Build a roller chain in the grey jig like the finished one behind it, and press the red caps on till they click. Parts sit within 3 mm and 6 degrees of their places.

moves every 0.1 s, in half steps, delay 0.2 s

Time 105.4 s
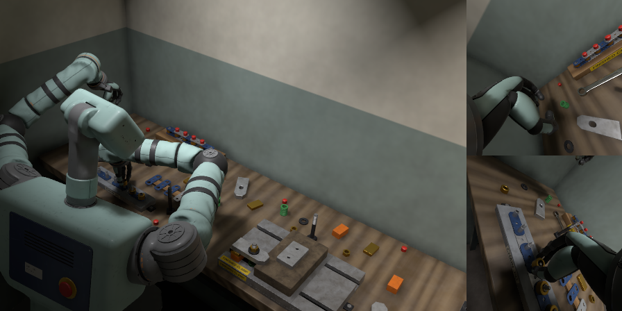C533 R424725551500600498513502599014t514523604i518550606m504550605e493679507 L406694612500600500463500407016t514480591i514441592m505463563e343684553

R501504497t501506499i499496499
R501500497t500502500i500499500m500499500
Rt500499500i500501500m500501500
Rt500499500i500501500m500502500
Rt500498500i500502500m500502500
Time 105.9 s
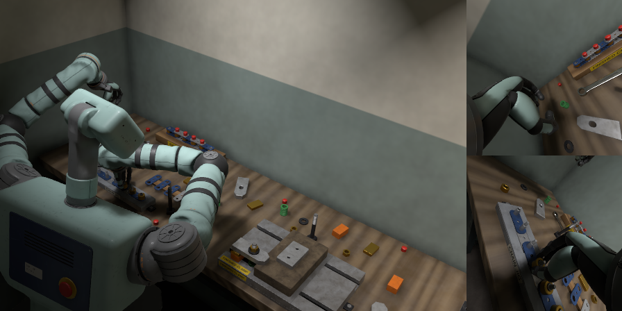C533 R424727551500600501513499599015t514523604i518551606m504551605e493680507 L406694612500600500463500407016t514480591i514441592m505463563e343684553

Rt500498500i500502500m500503500
Rt500496500i500505499m500506500
Rt500497500i500507499
Rt500499500
Rt499501500
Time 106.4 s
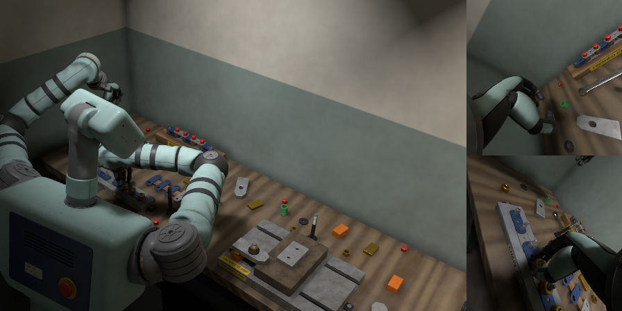C533 R424727551500600500513499599022t513520604i518554606m504556605e493680507 L406694612500600500463500407016t514480591i514441592m505463563e343684553

hold
Ri499500500
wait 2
Lt500501501i500499502
Lt500505506i500493508m499499509
Lt500515513i501481513m498488529
Lt500525512i502476511m498469540
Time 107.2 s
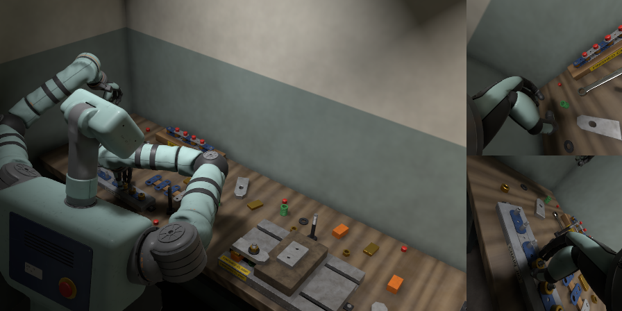C533 R424727551500600500513499599026t513520604i517559605m504558605e493680507 L406694612500600500463500407018t514482592i514439594m505464564e343684553

Lt501525506i504480505m499451533
Lt499517500m500461516
Li502494499m500473503
Lm500488499
Lt499501500
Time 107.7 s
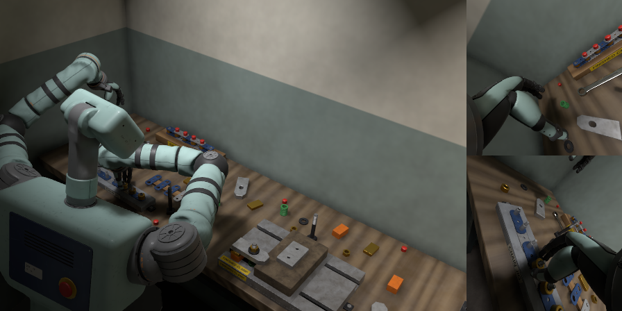C533 R424727551500600500513499599026t513520604i517559605m504558605e493680507 L406694612500600500463500407081t514509603i517413605m504417606e343684553

hold
R501494497 L503496497t500493502i500502501m500502500
R501472497 L523498487500496500500t500486501i500508501m500509500
R503442497 L547500477500492500500t500484501i500512501m500512500
R512412492500494500500 L575500466500488500500t500487500i500512500m500512500
